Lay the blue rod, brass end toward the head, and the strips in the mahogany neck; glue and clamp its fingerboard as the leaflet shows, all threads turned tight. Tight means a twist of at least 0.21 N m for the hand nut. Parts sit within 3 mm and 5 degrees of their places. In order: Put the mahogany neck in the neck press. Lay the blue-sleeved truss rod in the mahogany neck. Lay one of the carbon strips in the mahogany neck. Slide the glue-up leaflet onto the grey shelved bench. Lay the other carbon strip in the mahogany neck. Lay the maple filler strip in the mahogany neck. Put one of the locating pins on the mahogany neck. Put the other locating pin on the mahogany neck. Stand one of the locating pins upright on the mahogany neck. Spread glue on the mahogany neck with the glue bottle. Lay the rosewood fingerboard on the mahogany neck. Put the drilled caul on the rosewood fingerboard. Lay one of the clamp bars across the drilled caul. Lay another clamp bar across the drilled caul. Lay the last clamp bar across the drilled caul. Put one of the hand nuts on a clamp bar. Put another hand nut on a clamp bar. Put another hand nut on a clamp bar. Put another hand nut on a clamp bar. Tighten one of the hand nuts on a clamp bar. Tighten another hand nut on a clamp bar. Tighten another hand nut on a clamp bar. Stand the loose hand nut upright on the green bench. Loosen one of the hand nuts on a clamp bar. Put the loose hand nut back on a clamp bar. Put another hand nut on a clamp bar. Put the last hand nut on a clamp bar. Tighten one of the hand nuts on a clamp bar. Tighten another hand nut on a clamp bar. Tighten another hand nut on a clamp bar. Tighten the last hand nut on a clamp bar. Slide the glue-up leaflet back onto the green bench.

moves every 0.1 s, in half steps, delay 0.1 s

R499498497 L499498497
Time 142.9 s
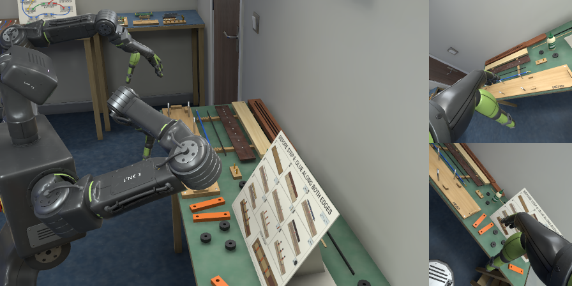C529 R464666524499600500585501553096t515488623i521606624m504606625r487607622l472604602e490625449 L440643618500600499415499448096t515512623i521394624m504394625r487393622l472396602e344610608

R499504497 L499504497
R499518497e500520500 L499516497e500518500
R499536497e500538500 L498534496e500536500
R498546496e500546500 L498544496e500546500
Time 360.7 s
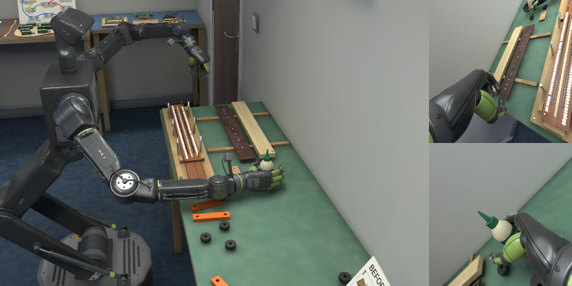C529 R547715592541508591591500458066t515506624i521587625m504587625r488587621l472591609e429708550 L482687733500600500414500551006t517468607i518438608m507456574r490460566l479461560e394652777

R490494486
R485490472
R477484455501498498500
R471480441e473502478
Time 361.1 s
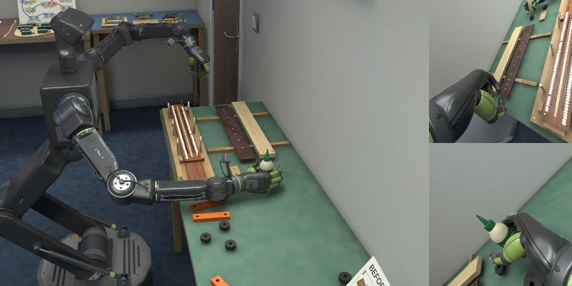C529 R545714587542508591591500458066t515506624i521587625m504587625r488588621l472590609e427708548 L482688733500600500414500551006t517468607i518438608m507456574r490460566l479461560e394652777

R467480436e471500475
R468476442497500501500e470488469
R467466455494498501500
R451458483477492502500
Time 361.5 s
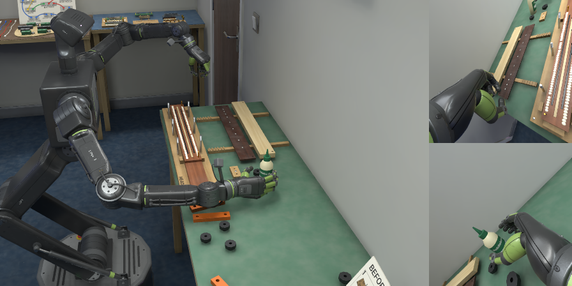C529 R538709574541509591591499459066t515506624i521587625m504587625r488588621l472590609e421707541 L482687733500600500414500551006t517468607i518438608m507456574r490460566l479461560e394652777

R428456521452484505500
R414458550434476508500
R416458563428474509500
R430460567425474510500
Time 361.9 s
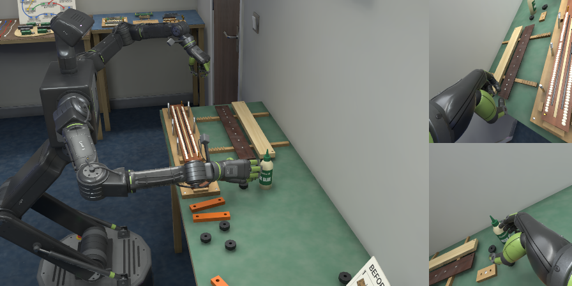C529 R523702579528544585596490473066t515506624i521587625m504587625r488588621l472590609e412689528 L482687732500600500414500551006t517468607i518438608m507456574r490460566l479461560e394652777

R452460576420472511500
R478460583417472511500
R506458589418474510500
R522458589421474509500e633474593
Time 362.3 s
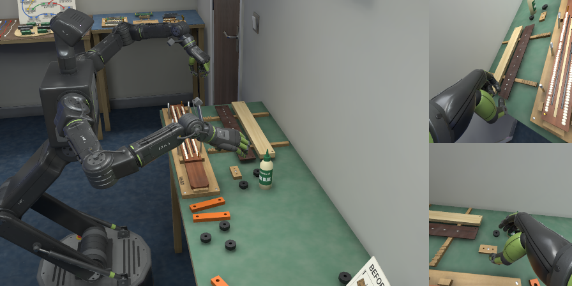C529 R513696594509586549599489500066t515506624i521587625m504587625r488588621l472590609e418680530 L482687733500600500414500551006t517468607i518438608m507456574r490460566l479461560e394652776

R529464582432476507500
R527470566446482506500
R519482545465488504500
R510488525480492502500
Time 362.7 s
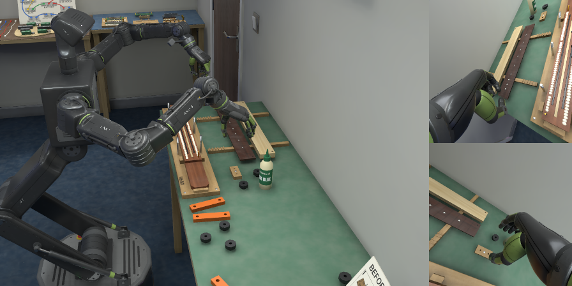C529 R519689609500600506598498518066t515506624i521587625m504587625r488588621l472590609e442673549 L482688733500600500414500551006t517468607i518438608m507456574r490460566l479461560e394652776

R502496508490496501500
R499498502
hold
hold
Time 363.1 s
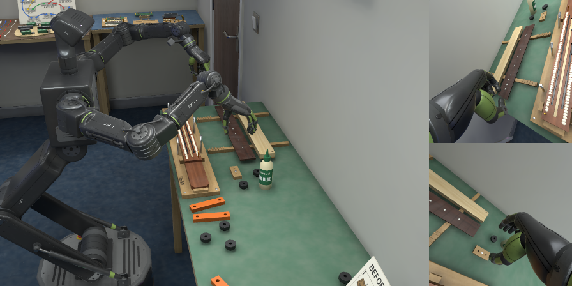C529 R520689610500600499598500521066t515506624i521587625m504587625r488588621l472590609e446671555 L482687733500600500414500551006t517468607i518438608m507456574r490460566l479461560e394652777

hold
hold
R498500499
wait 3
Lt501501502i499498503
Lt501510511i497488513
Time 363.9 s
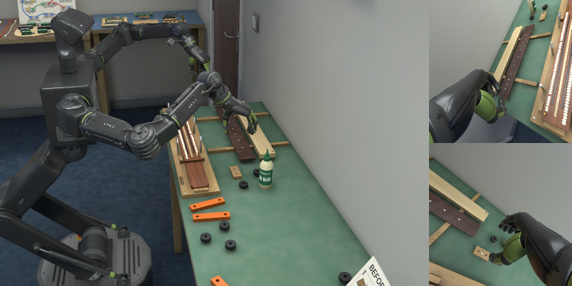C529 R520689611500600500598500521066t515506624i521587625m504587625r488588621l472590609e446671555 L482688733500600500414500551006t517468607i518438608m507456574r490460566l479461560e394652777

Lt501522517i497471517
Lt499534514i498466511
Lt500532506i500474502
Lt498522499i501487498
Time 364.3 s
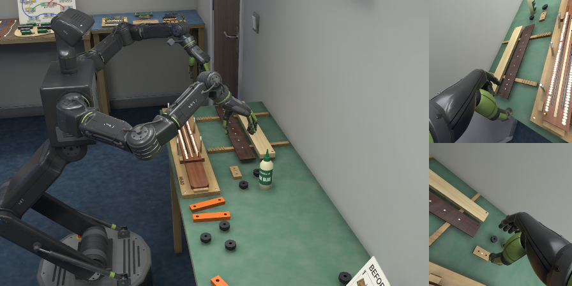C529 R520689610500600500598500521066t515506624i521587625m504587625r488588621l472590609e446671555 L482688733500600500414500551052t518497625i515404626m507456574r490460566l479461560e394652777

Lt497510498i500493498
Lt498504499i500496499
hold
Ri500501500
Rt500497501i499504501m500492498r500497500
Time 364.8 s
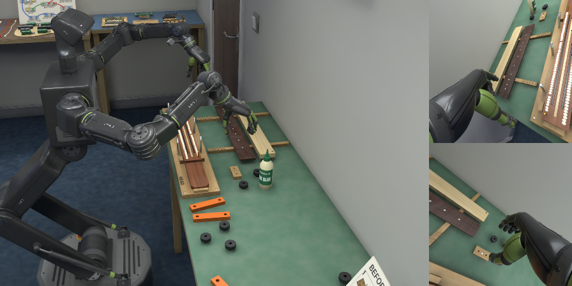C529 R520689610500600500598500521066t515506624i521587625m504587625r488588621l472590609e446671555 L482688733500600500414500551072t515512623i515394623m507456574r490460566l479461560e394652777

Rt500491501i497511501m500477488r500479494l502488502
Rt500486499i495514499m502461466r501461477l505464494
Rt500486498i495513498m502469459r502459455l507449470
Rm502483465r502476454l504465451
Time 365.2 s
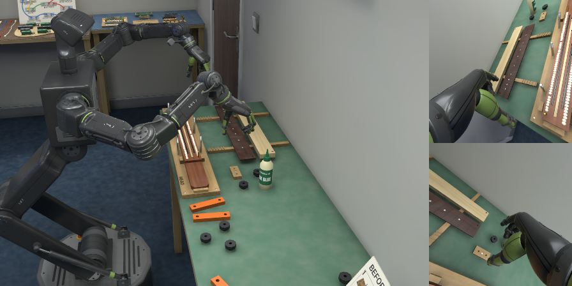C529 R520689610500600500598500521066t515495625i517600625m505553601r488555606l476562608e446671555 L482688733500600500414500551072t515512623i515394624m507456574r490460566l479461560e394652777

Ri499503499l502487462
Rl499503482
Rm500499498l500502495
Rm500500499r500500498l500501497
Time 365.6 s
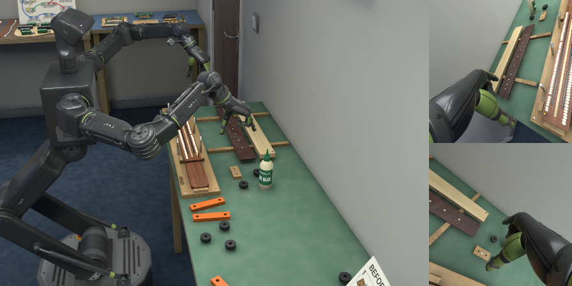C529 R520689610500600499598500521071t515488623i515605624m506543575r490540567l478539562e446671555 L482688733500600500414500551072t515512623i515394624m507456574r490460566l479461560e394652777

Rt500506501i500494501 L500498500500498500500t500488502i500512502
R500502504t500511501i500488501 L506502499500494500500t500483502i500517502
R503508514t500514501i500488501 L515508498500486500500i500515501
R509516527t500512500i500491499 L533518497501472498500t500498500i500501500
R516522538501502498500t500503500i500501500l501500499 L550526496499460497500t500496500i500505500m500500499r500500499l500500499
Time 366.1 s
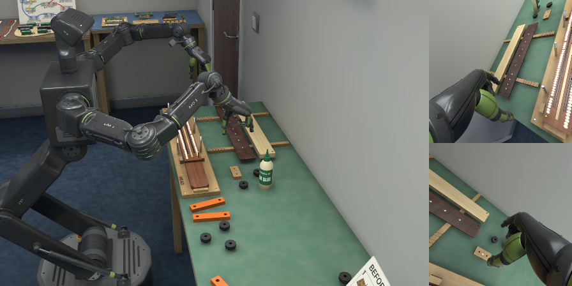C529 R520690612500600500598500521054t515499624i515593626m506544575r490540566l478539560e447671556 L484689733499600499411500546049t516497625i515410626m507456574r490460566l479461560e395652776

R521530553t500509500i500492500m500500498r500500499l501500498 L567534495499446497500t500498500i500502500m499500500r501500500l500501500
R523540562501500498500t500505500i500495500m500500499r501500500l500500499 L577540494499436497500i500503500l500501500e561484456
R524550563499500497500t501511500i501489500m500500498r500500498l500500498 L578552493499436497500t500498500r500500501l500500501e569490447
R522558554t500498500i500502500m500500501r500500501l500500501 L570562494502442497500i500504500r499500500l500499499e567504446
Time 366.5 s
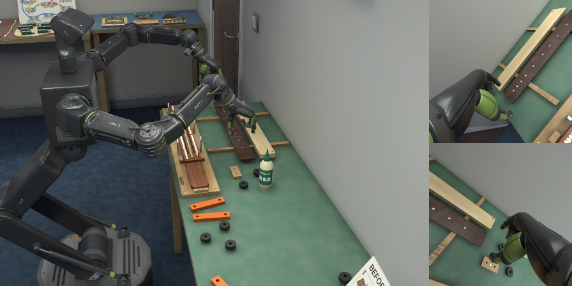C529 R525697623500600500598500521041t515509624i515586626m506544573r490540565l479539559e451674564 L498696732500600499400500510046t516495625i515413626m506456574r490460566l479462560e405650770

R512564534 L543568496502464497500i500500499l500499500e547516463
R501564513501500498500 L515564498501484498500t499499500i500503500r500500499l500500499
R496548502 L500548500t500503499i500498500r501500500l501500500
R496528500 L497530498t500500499
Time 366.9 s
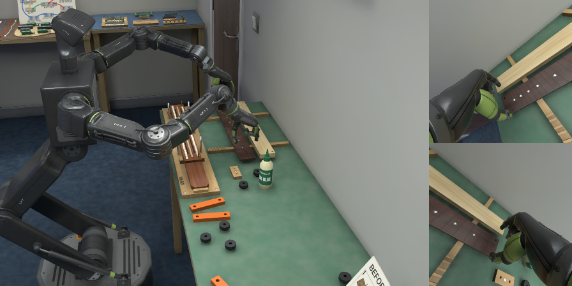C529 R528711631501600500598499520043t515507625i515587626m506544574r490540566l479539560e453680569 L508710731501600500402501481043t515494625i515414625m506456574r490460566l478461559e415652762

R497512501 Lr500500501
R498502499
hold
hold
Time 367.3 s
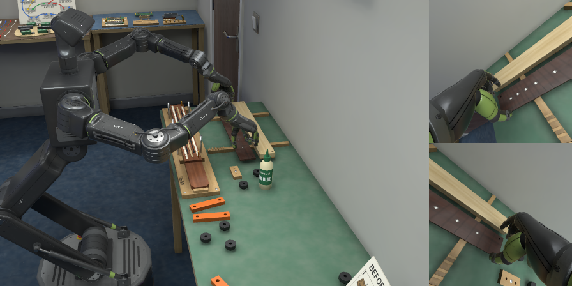C529 R528715631502600500598498520044t515507625i515587626m506544574r490540566l479539560e452682569 L508715731501600500402501481044t515494624i515413625m506456574r490460566l479461559e416654762

hold
hold
L497498501
L499498502
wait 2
L498500499
R498508499 L497510501
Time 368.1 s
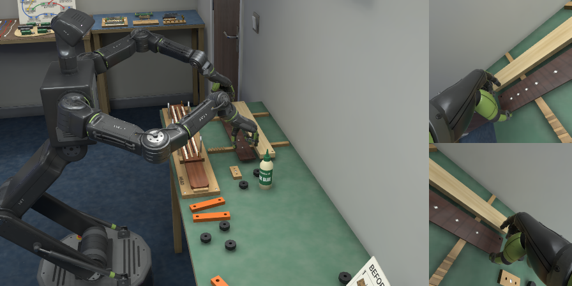C529 R528715631502600500598498520044t515507625i515587626m506544574r490540566l479539560e452682569 L508715732501600500402501481044t515494624i515413625m506456574r490460566l479461559e416654762

R498520499 L497520501
R498532499 L497530501
R498534499 L498534499
R498530499 L497532498
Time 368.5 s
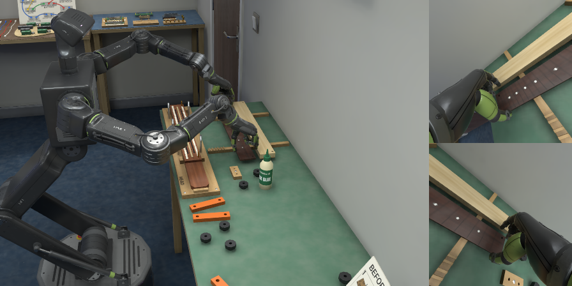C529 R528719631502600500598498520044t515507625i515587626m506544574r490540566l479539560e452684568 L508719732501600500402501481044t515494624i515413625m506456574r490460566l479461559e416656762

R498524499 L497524501
R497514501 L497514501
hold
Li500499500
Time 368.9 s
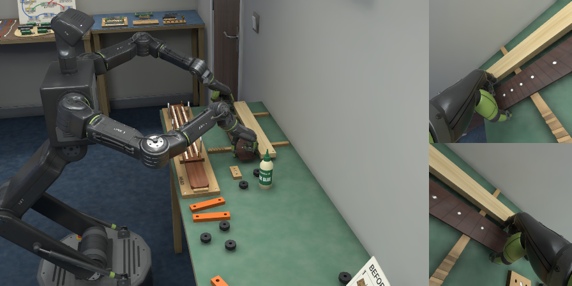C529 R528725631502600500598498520043t515507624i515587626m506544574r490540566l479539560e451687568 L508725732501600500402501481044t515494624i515414625m506456574r490460566l479461559e417659762

Rt500504500i500496500 Lt500494500i500504500
Ri500491500 Li500505500
Rt500504500i500496500
Rt501500500i500501500 Lt500495500i500504500r500500499
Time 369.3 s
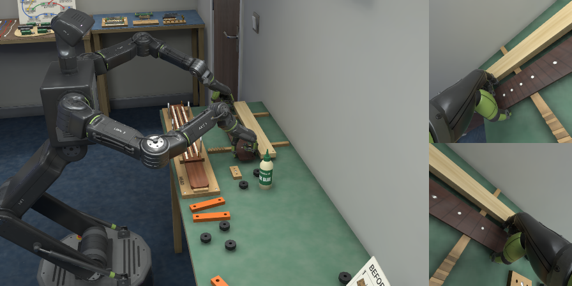C529 R528725631502600500598498520040t515509625i515584626m506544574r490540566l479539560e451687568 L508725732501600500402501481040t515490624i515416625m506456574r490460566l479461559e417659762

Rt501511499i501491499m500500499r500500499l500500499 Lt501484499i501515499m501500498r500500497l500500498
Rt501522497i502479497m500500497r500500497l501500497 Lt501474496i502526496m501500497
Rt502529495i503471495 Lt502471495i503529495m500500497r500500497l500500497
Rm500500497r500500497l501500497 Lt502470494i503530494m500500497r500500497
Rt502530494i503470494m500500497r500500497l501500498 Lm500500497r500500497l501499498
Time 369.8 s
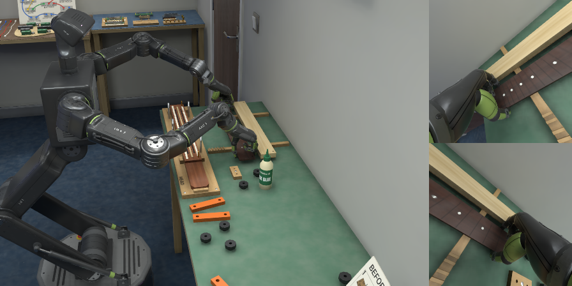C529 R528725631502600500598498520037t515511624i515582625m506544572r490540564l479539557e451687568 L508725732501600500402501481037t515488624i515417625m506456571r490460563l479461557e417659762

Rm500500497r500500497l500500498 Lm500500497r500500497l501499498
Ri502470494m500500497r500500497l500500498 Li502529494m500500497r500500497l500499498
R498494499t501528495i502472495m500500497r500500497l500500498 L498496499t502473495i502527495m500500497l500500498
R498486499t501526495i502473495m500500497l500501498 L498486499t502475496i502526496m500500497r500499497l500500498
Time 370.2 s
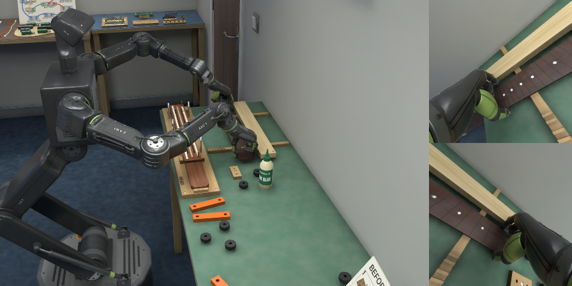C529 R528725631502600500598498520036t515512624i516582625m506544568r490540560l479539555e451687568 L508725732501600500402501481036t515488624i515417625m506456568r490460560l479460554e417659762

R498474499t501525496i502475496m500500497r500501498l500501498e503484499 L496474500t502476496i503525496m500500497l500499498e498484499
R497456501t501524496i502476496m500500497l500501498 L496454500t502477496i503524496e497476498
R496436500t501523496i502477496m500501498r500501499 L497436501t501478497i502523497m500499498r499499499l500499499e494474498
R493416500t501522497r500501499l500501499 L494416498e491468499
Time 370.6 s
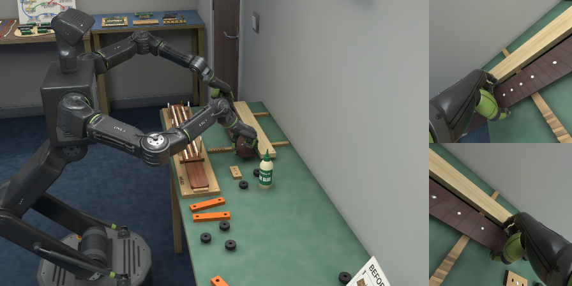C529 R528720631502600500598498520037t515512624i515582625m506544564r490540558l478541552e452684568 L508720732501600500402501481036t516488624i515417626m506456564r490459557l479459552e416656762

R483404497i502478497 L483406497r500499499e485460502
R450426490 L450426490t501476496i502524496r500498499
R414458483r499501499 L414458483
R395482479t501524496i501476496 L394482480t502474496i502525496
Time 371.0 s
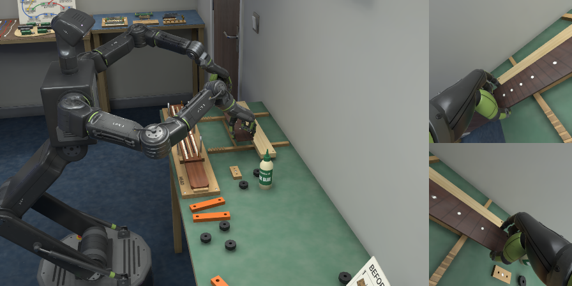C529 R523703630502600500598498520037t515511624i516582625m506545563r490541557l478541551e452677566 L503703731501600500402501481037t515489624i515418625m506455563r490458556l478458551e411648764

R389494477e463502439 L389492477e439492540
R389500477t501525496i502475496r500501499e461500442 L389498477e443496535
R391500478e460498447 L390500480e442500532
R391500478 L390500480e444504529
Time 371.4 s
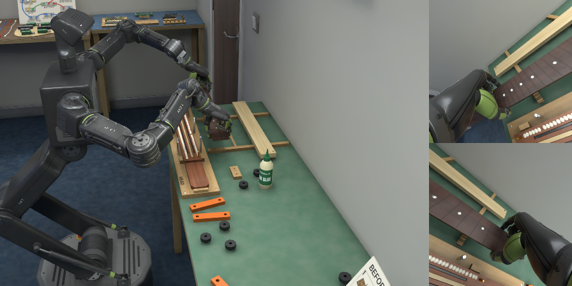C529 R500701625503600500598497520037t515511624i514582625m506545563r490542556l478542551e444677552 L480701726502600500402502481037t515488624i515418625m506455563r490457556l478458551e398647773

R394504480 L394506480e448506526
R420526485 L422528484
R453548492 L454548490
R482550495 L482550495
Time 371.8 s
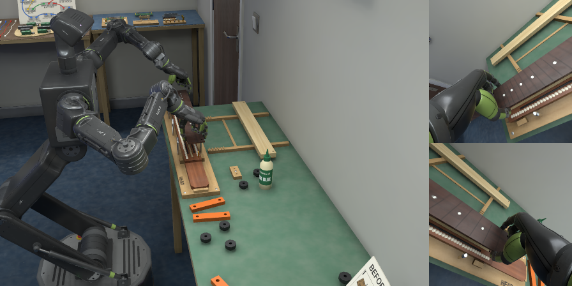C529 R480703621503600500598497520037t515511624i515582625m506545563r490543556l478542551e436677543 L459703722503600500402503481037t515488624i515418625m506455563r490457556l478458551e387648778

R494534498 L494534498
R498516499 L497516501
hold
hold
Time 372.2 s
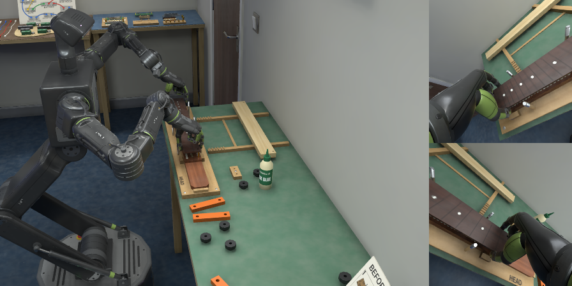C529 R478711620502600500598498520037t515511624i515582625m506545563r490543556l478542551e434681541 L457711722501600500402501481037t515488624i515418625m506455563r490457556l478458551e388652779

L498496499
hold
hold
hold
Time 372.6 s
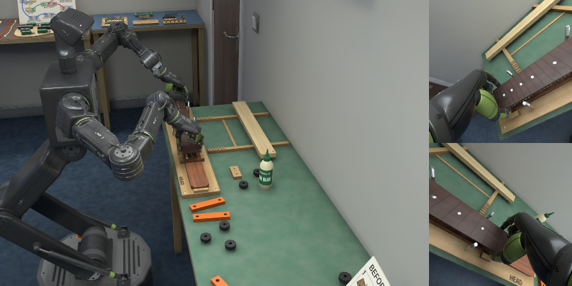C529 R477712620502600500598498520037t515511624i515582625m506545563r490543556l478542551e434681541 L457711722501600500402501481037t515488624i515418625m506455563r490457556l478458551e388652779

R499500502 L497500501
R500502500 L499502502
R500504500 L500502500
L498502499
R498502499501498498500 L498502499501498498500
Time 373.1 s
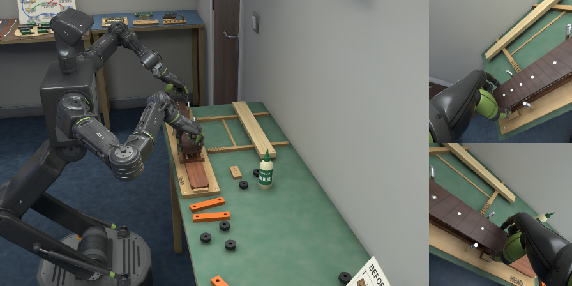C529 R478712620502600500598498520037t515511624i515582625m506545563r490543556l478542551e434681541 L457712722501600500402501481037t515488624i515418625m506455563r490457556l478458551e388652779

R498502499 L497502501
R498502499500500500500 L498502499
R497502501 L498502499
hold
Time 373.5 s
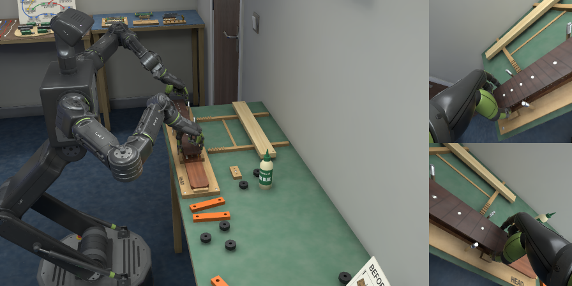C529 R478713620502600500598498521037t515511624i515582625m506545563r490543556l478542551e433681541 L457713722502600501402502480037t515488624i515418625m506455563r490457556l478458551e389652779

hold
hold
R498502499 L497502501
R498510499 L497510501
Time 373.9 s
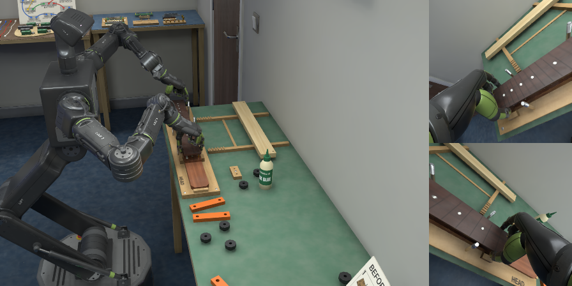C529 R478714620502600500598498520037t515511624i515582625m506545563r490543556l478542551e433682541 L457713722502600501402502480037t515488624i515418625m506455563r490457556l478458551e389652779

R498514499 L498514499
R498514499 L498514499
R497514501 L497514501
R497512501 L497512501
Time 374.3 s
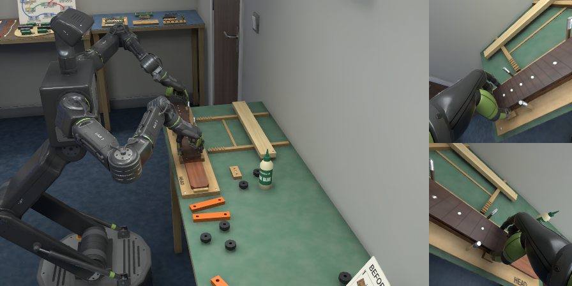C529 R478717620502600500598498520037t515511624i515582625m506545563r490543556l478542551e433683541 L457716722502600501402502480037t515488624i515418625m506455563r490457556l478458551e389654779

hold
L498500499
R498500499
hold
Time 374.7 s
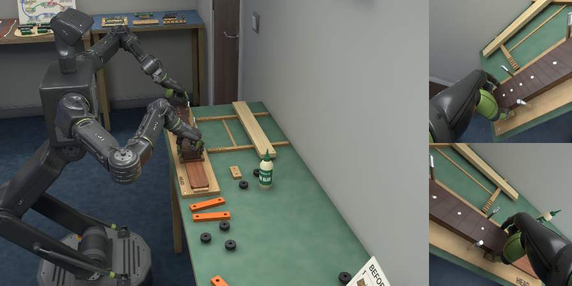C529 R478718620502600500598498520038t515510624i515583625m506545563r490543556l478542551e433684541 L457718722502600501402502480038t515489624i515417625m506455563r490457556l478458551e390655779

Rt501518498i502482498 Lt501480497i502519497
Rt500506500i500494500 Lt501493500i501507500
Rt500499500i500501500 Lt500501500i500499500
Rt500497500i500503500 Lt500503500i500497500
Rt500495500i500505500 Lt500505500i500495500
R498500499t500492500i500508500m500499505r500500503l500500503 Lt500508500i500492500m500501505r500502504l500501501
Ri500505500m500498507r500499503l500499503 Lt500506500i500495500m500502507r500501503l501502505
Ri500502500m500499507r500498507l501498506 Lt500503500i500499500m500501508r500502507l500501504
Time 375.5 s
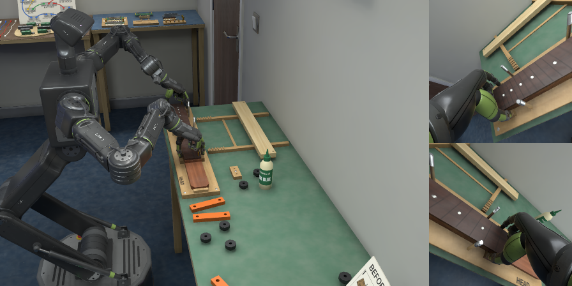C529 R478719620502600500598498520048t515504625i515590625m506544566r490542557l478541553e433684541 L457718722502600501402502480048t514496625i515409626m506456566r490458558l478459552e390655779

R497496501t500499500m500500506r500499503l500499503 Li500501500m500500506r500500504l500501503
R497488501r500500502l500500503 L497488501m500499504r500500504l500500502
R497474501t500501500r500500502l500500502 L497476501r500500502
R498454499m500500501 L498454499t501500500m500500501r500500502l500500502e490480501
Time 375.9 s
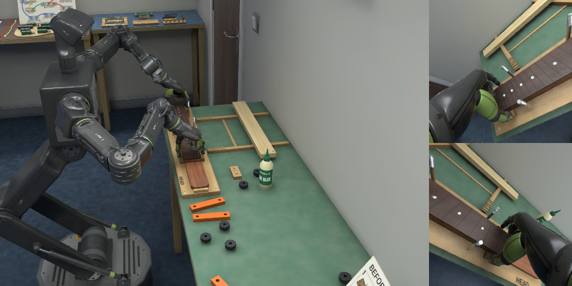C529 R478717620502600500598498520050t515502624i515591625m506543573r490541562l478540557e433683541 L457717722502600501402502480050t514497624i515410625m506456573r490459563l478460556e390654779

R503436499t501500500r500499504l501499502 L504438500m500500501r500501502l501501503e489470498
R527432505t500505500i500495500r500499502 L527432505t501495500i501505500m500501500r500501501l501501502e501468491
R556440512t500501500i501500500r500500502 L555440511t500500499i501500500m500500501r500501501e517472485
R586464517t500507500i500494500m500500499r500500499 L587464515t500494500i500506500m500500499e537480479
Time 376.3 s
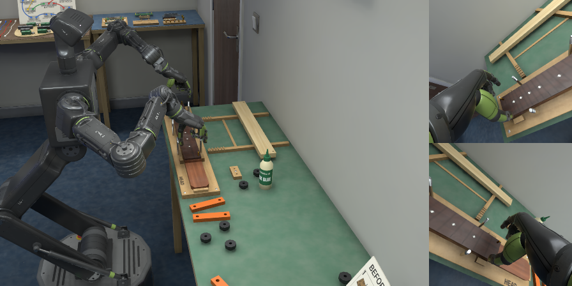C529 R482705621502600500598498521046t515504624i515588626m506543574r490540565l479539559e436679543 L461704722502600501402502480046t515495624i515412625m506457574r490460565l479461559e388649778

R608486521t500499500i500501500m500500501r500500501 L609486519t500501500i500498500m500500501e553490472
R617498522t500499500m500500501 L615498523e561498467
R617500522r500500501 L615500523i500497500m500500501e563502464
R612498521 L614498522499502497500e564504458
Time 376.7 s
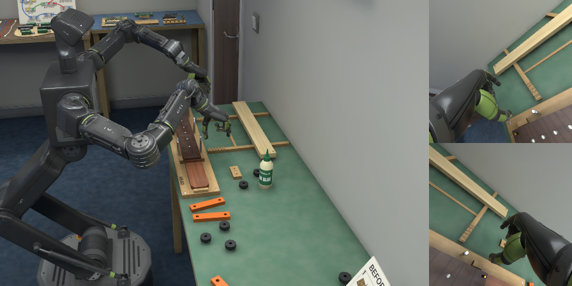C529 R505702626501600500598499521046t515505625i515589626m506543575r490540566l479539559e445678553 L485701727501600500402501480046t515495624i515411626m506457575r490460566l479461559e399646772

R612496521 L614498522e569508451
R615498520499502497500 L615498523
R615500520 L614500522
R608512521 L606512520
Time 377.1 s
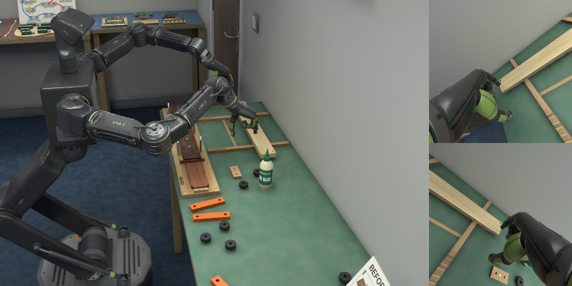C529 R530701631501600500598499520047t515504625i515589626m506543575r490540566l479539559e453676569 L510701732501600499402501481047t515496624i515411626m506457575r490460566l479461559e413648762

R595520518 L595524518
R560540510 L561542512
R524556503 L525558506e523532474
R503550499 L503550502e510524492
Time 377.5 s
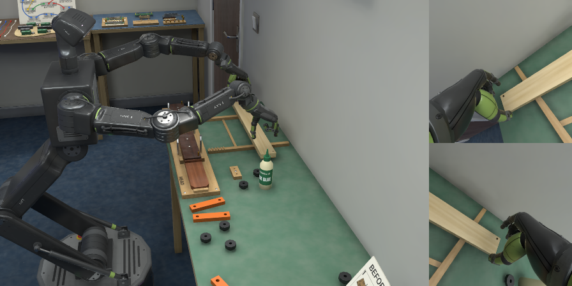C529 R547708635501600500598499520047t515504625i515589626m506543575r490540566l479539559e459674588 L527708735501600499402501481047t515496624i515411626m506457575r490460566l479461559e427656749

R498532499 L498530499
R498514499 L497516498
hold
R498498499
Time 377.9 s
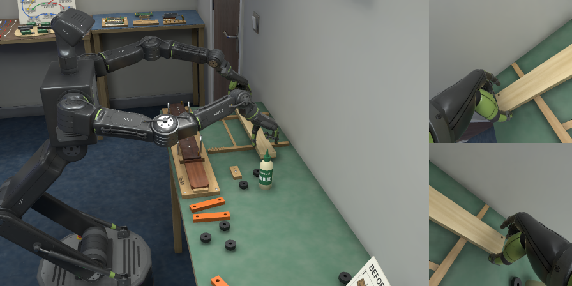C529 R547715635502600500598498520047t515504625i515589626m506543575r490540566l479539559e458678588 L528715735502600500402502481047t515496624i515411626m506457575r490460566l479461559e428659749

hold
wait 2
R497506501 L497506501
R497516501 L497516501
R499526502 L500526500
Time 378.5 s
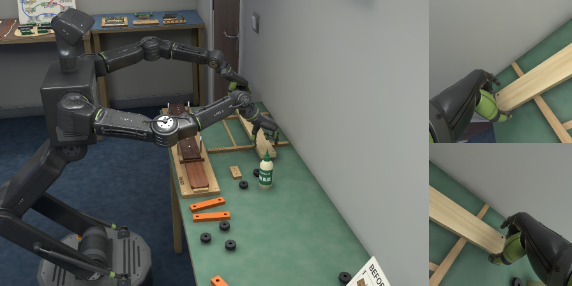C529 R547716635502600500598498520047t515504625i515589626m506543575r490540566l479539559e458679588 L527716735502600500402502481047t515496624i515411626m506457575r490460566l479461559e428660749

R500530500 L500528500
R500526500 L501526498
R498518499 L498520499
R497510501e501500506 L497508498
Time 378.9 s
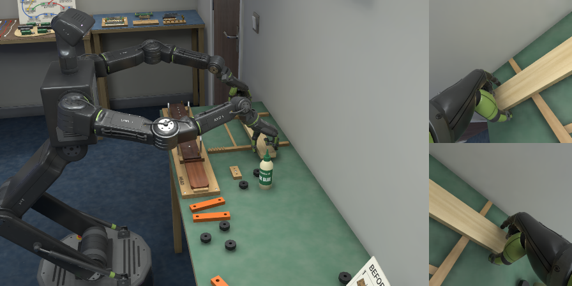C529 R548722635502600500598498520047t515504625i515589626m506543575r490540566l479539559e458682588 L528722735502600500402502481047t515496624i515411626m506457575r490460566l479461559e428663748

Re501494503
hold
Rt500505500i500495500 Lt500494500i500505500
Rt500502500i500498500 L498498499t500497500i500502500m500500499
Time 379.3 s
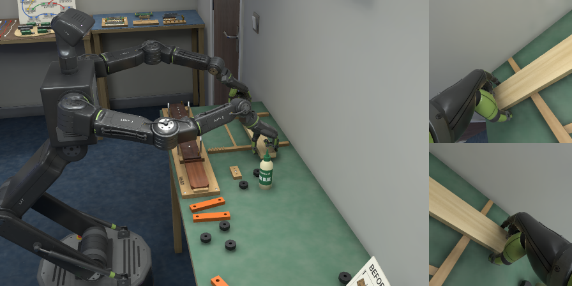C529 R548723635502600500598498520046t515505625i515589626m506543575r490540566l479539559e458681588 L528723735502600500402502481047t515496624i515411626m506457575r490460566l479461559e429664748

Rt501511500i501489500m500500498r500500498l500500499 Lt500488500i501511500m500500498r500500499l500499499
Rt500504500i500496500m500501500r499500500l500500501 Lt500496500i500504500m500500499r500500501l500500501
Rt500503500i500496500r500500501l500500501 Lt500496500i500504500r500500501l500500501
Rt500506500i500493500m501500500r500500501l501500500 Lt500493499i500508499r500499500l501500500
Rt500517498i501482498m500500497r500500497l501500497 Lt501481498i502519498m500500497r500500497l500500498
